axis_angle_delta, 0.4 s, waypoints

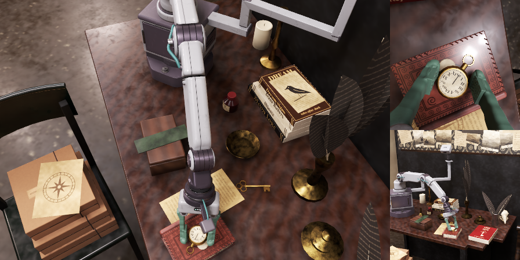R 542 347 55, 38 17 -91, 39 -92 0, 45. Camera 776 460 836, -52 -27 -81, -46 89 0

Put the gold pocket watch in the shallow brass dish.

position: -1.9 -0.1 2.9; rotation: 0.55 0.25 0.79 1.3; gripper: 3.6
